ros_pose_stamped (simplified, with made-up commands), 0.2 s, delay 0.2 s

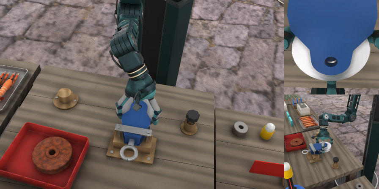R 319 268 77, 0 0 -100, 7 -100 0, 109, tips 0 -68 152, 52 30 153, -52 30 153. Base. Camera 806 655 823, -54 -42 -73, -67 74 6
pose: {position: {x: 0.3188, y: 0.2676, z: 0.0771}, orientation: {x: 0.999, y: 0.033, z: 0.000, w: 0.001}}
gripper: {position: 0.1093}
thumb: {thumb_x: 0.0000, thumb_y: -0.0684, thumb_z: 0.1525}
index: {index_x: 0.0524, index_y: 0.0303, index_z: 0.1526}
middle: {middle_x: -0.0519, middle_y: 0.0299, middle_z: 0.1526}
base: {forward: 0.0000, left: 0.0000, turn_left: 0.000}

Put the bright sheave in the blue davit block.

pose: {position: {x: 0.3146, y: 0.2708, z: 0.1121}, orientation: {x: 0.999, y: 0.044, z: 0.004, w: -0.012}}
gripper: {position: 0.1375}
thumb: {thumb_x: 0.0000, thumb_y: -0.0779, thumb_z: 0.1520}
index: {index_x: 0.0652, index_y: 0.0372, index_z: 0.1522}
middle: {middle_x: -0.0657, middle_y: 0.0380, middle_z: 0.1522}
base: {forward: -0.0001, left: 0.0000, turn_left: 0.000}
